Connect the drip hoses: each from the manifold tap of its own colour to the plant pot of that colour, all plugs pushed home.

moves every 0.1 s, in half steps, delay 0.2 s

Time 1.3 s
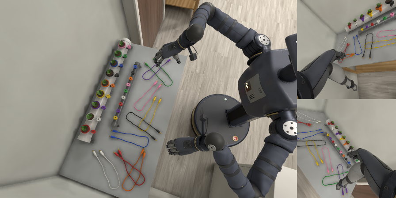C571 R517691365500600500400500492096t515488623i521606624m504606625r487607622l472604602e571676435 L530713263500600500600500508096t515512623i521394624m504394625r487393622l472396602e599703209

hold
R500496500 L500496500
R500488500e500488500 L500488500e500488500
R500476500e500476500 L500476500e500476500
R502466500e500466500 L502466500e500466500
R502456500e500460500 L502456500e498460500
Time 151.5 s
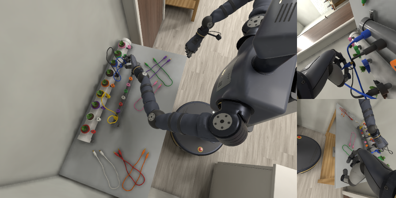C571 R562741411500600500429500429011t518528607i518566608m506544574r490541566l479539560e640650450 L441738401406518529470500405000t518464605i519442607m506455562r490457556l478458551e503698295

L476502505
L488504502
L496504502
L500506500
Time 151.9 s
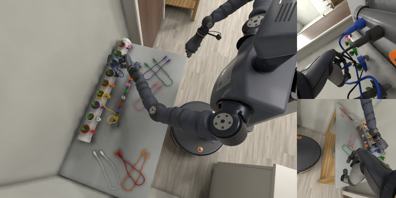C571 R562741411500600500429500430011t518528607i518566608m506544574r490541566l479539560e640650450 L434739403406518529470500405000t518464605i519442607m506455562r490457556l478458551e503696300

Lt502483490i503518489
hold
hold
hold
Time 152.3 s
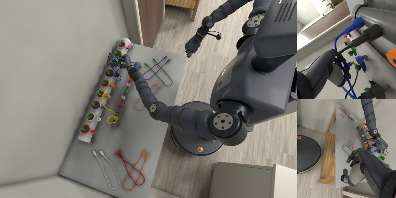C571 R562741411500600500429500430011t518528607i518566608m506544574r490541566l479539560e640650450 L434740403406518529470500405000t518464605i519442607m506455562r490457556l478458551e503696301

hold
L496508502
L492512504
L492510504
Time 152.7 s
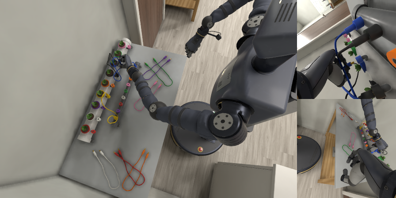C571 R562741411500600500429500429011t518528607i518566608m506544574r490541566l479539560e640650450 L434740403406518529470500405000t517463605i519442608m506455562r490457556l478458551e503695302

L496510500
L502506498
L504504498
L504504496
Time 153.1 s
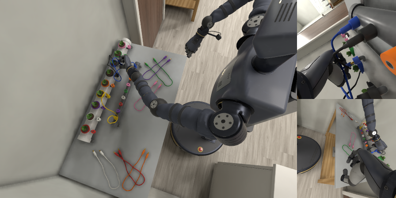C571 R562741411500600500429500429011t518528607i518566608m506544574r490541566l479539560e640650450 L433743404406518529470500405000t517463605i519442608m506455562r490457556l478458551e504694305

L504504496
L504506496
L506506496
L506508494
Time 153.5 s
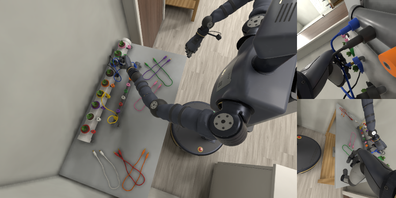C571 R562741411500600500429500430011t518528607i518566608m506544574r490541566l479539560e640650450 L434743403406518529470501405000t517463605i519442608m506455562r490457556l478458551e504695304

L504508494
L502510496
L502512498
hold
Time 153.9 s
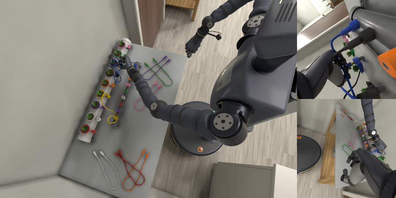C571 R562741411500600500429500430011t518528607i518566608m506544574r490541566l479539560e640650450 L434743403406517530470501405000t517463605i519442608m506455562r490457556l478458551e504695303

L502512496498500500500
hold
hold
L502504496
